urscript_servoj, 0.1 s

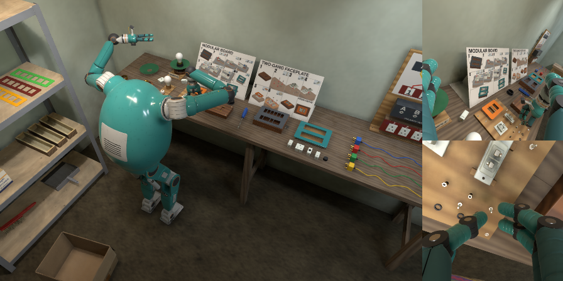R joints 85 47 -64 113 78 -98 138, 423 -98 875, 3 -7 -100, 56 -82 8, 13, tips 0 -15 146, 12 14 146, -12 14 146. L joints 30 62 26 116 108 -54 88, 501 281 1193, 64 -76 -7, -70 -62 35, 126, tips 0 75 145, 12 -74 147, -12 -74 147. Torso joints 446. Base. Camera -862 -991 2171, 58 35 -73, 51 -86 0
servoj([1.4886, 0.8202, -1.1199, 1.9702, 1.3675, -1.7110, 2.4023]) # right
rq_move(230) # right
set_thumb([0.000, -0.015, 0.146]) # right
set_index([0.012, 0.014, 0.146]) # right
set_middle([-0.012, 0.014, 0.146]) # right
servoj([0.5195, 1.0787, 0.4616, 2.0163, 1.8773, -0.9464, 1.5399]) # left
rq_move(0) # left
set_thumb([0.000, 0.075, 0.145]) # left
set_index([0.012, -0.074, 0.147]) # left
set_middle([-0.012, -0.074, 0.147]) # left
set_torso([0.446])
set_base([0.000, 0.000, 0.0000])

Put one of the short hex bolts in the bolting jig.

servoj([1.4816, 0.8146, -1.1258, 1.9648, 1.3565, -1.7047, 2.4005]) # right
rq_move(231) # right
set_thumb([0.000, -0.014, 0.146]) # right
set_index([0.012, 0.013, 0.146]) # right
set_middle([-0.012, 0.013, 0.146]) # right
set_base([0.000, 0.000, -0.0001])
